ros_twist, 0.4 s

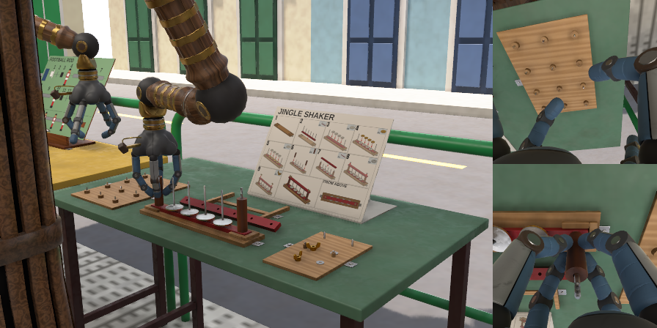R 420 98 62, 1 1 -100, 71 70 1, 20, tips 0 -18 179, 19 0 179, 0 22 179, -20 0 179. L 423 413 181, 0 0 -100, -57 82 0, 55, tips 0 38 168, 146 0 157, 0 -37 168, -146 0 157. Base. Camera -557 -1135 520, 72 65 -24, 67 -74 -2

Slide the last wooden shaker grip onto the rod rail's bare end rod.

right_twist: {linear: {x: -0.001, y: 0.001, z: 0.000}, angular: {x: 0.00, y: 0.00, z: 0.00}}
right_gripper: {position: 0.030}
right_thumb: {thumb_x: 0.000, thumb_y: -0.030, thumb_z: 0.006}
right_index: {index_x: 0.037, index_y: -0.002, index_z: 0.011}
right_middle: {middle_x: -0.001, middle_y: 0.043, middle_z: 0.014}
right_ring: {ring_x: -0.036, ring_y: -0.004, ring_z: 0.011}
left_twist: {linear: {x: 0.000, y: 0.000, z: 0.000}, angular: {x: 0.00, y: 0.00, z: 0.00}}
left_gripper: {position: 0.056}
left_thumb: {thumb_x: 0.000, thumb_y: 0.000, thumb_z: 0.000}
left_index: {index_x: 0.000, index_y: 0.000, index_z: 0.000}
left_middle: {middle_x: 0.000, middle_y: 0.000, middle_z: 0.000}
left_ring: {ring_x: 0.000, ring_y: 0.000, ring_z: 0.000}
cmd_vel: {linear: {x: 0.000, y: 0.000}, angular: {z: 0.000}}
